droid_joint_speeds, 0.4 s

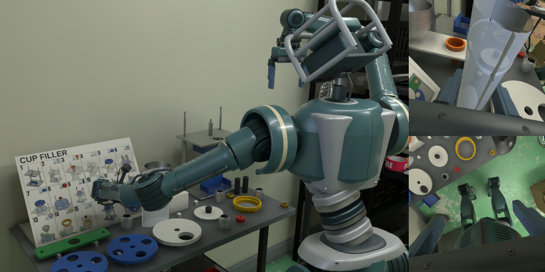R joints 144 17 -92 93 143 -100 81, 288 -12 514, 0 0 -100, 0 -100 0, 110. L joints 23 62 -32 60 140 -81 -105, 454 397 104, 26 -89 -36, -96 -28 0, 44. Torso joints 336. Base. Camera -804 786 705, 87 -40 -27, -41 -91 3

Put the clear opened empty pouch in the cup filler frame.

[0.00, 0.00, 0.00, 0.00, 0.00, 0.00, 0.00, 0.00, -0.03, 0.15, 0.08, 0.23, 0.06, 0.04, 0.17, 0.62, 0.000, 0.000, 0.000, 0.000]
